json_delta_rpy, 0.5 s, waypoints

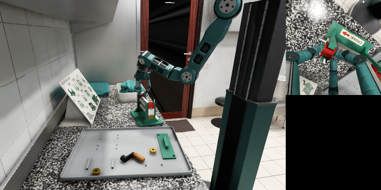R 395 -310 994, -2 0 -100, -12 99 0, 31, tips 0 -42 153, 13 7 152, -13 7 153. Base. Camera 590 752 1358, -17 -93 -33, -98 18 1

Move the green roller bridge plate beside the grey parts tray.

{"arm": {"position": {"x": 27.6, "y": 62.7, "z": 53.5}, "rotation": {"roll": 10.2, "pitch": -18.9, "yaw": -24.9}, "thumb": {"thumb_x": 0.0, "thumb_y": -0.4, "thumb_z": 0.1}, "index": {"index_x": 0.2, "index_y": -0.3, "index_z": -0.1}, "middle": {"middle_x": -0.2, "middle_y": -0.3, "middle_z": -0.1}}, "base": {"forward": 0.1, "left": 0.0, "turn_left": 0.0}}
